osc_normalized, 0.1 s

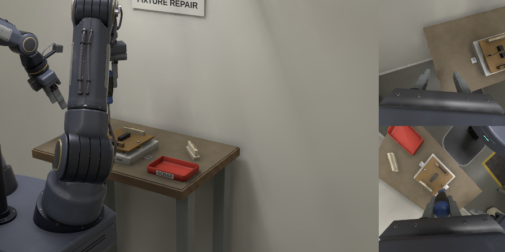R 472 52 208, 0 0 -100, -75 66 0, 29. L 462 244 121, 40 -15 -90, -37 -93 0, 58. Base. Camera -914 -1062 769, 80 48 -37, 52 -86 0

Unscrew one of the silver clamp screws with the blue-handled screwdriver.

[0.003, -0.002, 0.000, 0.012, -0.003, 0.333, 1.00, 0.000, 0.000, 0.000, 0.000, 0.000, 0.000, -0.05, 0.000, 0.000, 0.000]
